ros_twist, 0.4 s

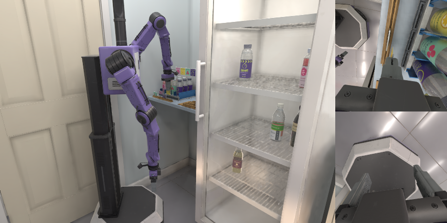R 199 -90 468, 0 0 -100, 0 -100 0, 94. L 321 405 995, 2 4 -100, 79 61 4, 2. Base. Camera 263 -1273 1341, 3 95 -30, 100 -4 -2

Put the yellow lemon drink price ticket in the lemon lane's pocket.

right_twist: {linear: {x: 0.000, y: 0.000, z: 0.000}, angular: {x: 0.00, y: 0.00, z: 0.00}}
right_gripper: {position: 0.094}
left_twist: {linear: {x: -0.041, y: 0.182, z: -0.037}, angular: {x: 0.29, y: -0.09, z: -0.01}}
left_gripper: {position: 0.000}
cmd_vel: {linear: {x: 0.000, y: 0.000}, angular: {z: 0.000}}
